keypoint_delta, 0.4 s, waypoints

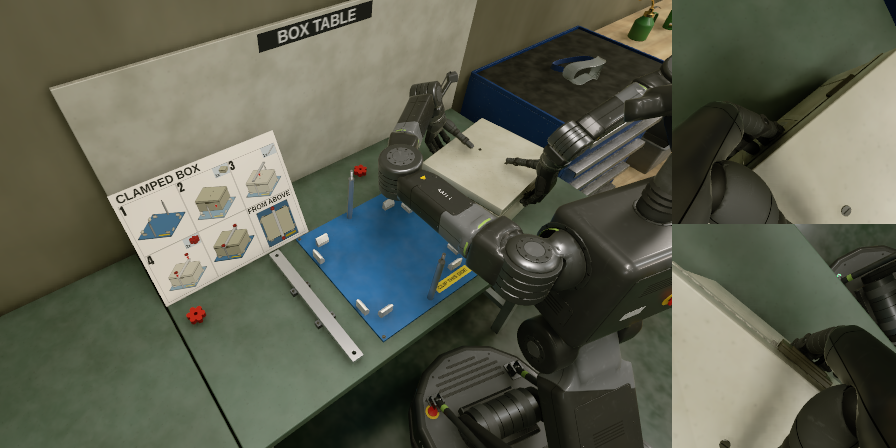R 511 801 881, -47 63 61, 57 75 -34, 96, tips 15 -12 123, 21 110 123, 4 108 125, -12 106 122, -28 104 102. L 369 799 1012, 74 58 -33, 23 -69 -68, 96, tips 15 10 124, 21 -103 125, 4 -104 126, -12 -101 122, -28 -102 103. Base. Camera 943, 1 75 66, 100 -1 0

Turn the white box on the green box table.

R514499489501491498482483513t500500500i501479505m500480503r500497501 L494501516493500503514478473t500500500i499520503m502524500r500503501 B500500500
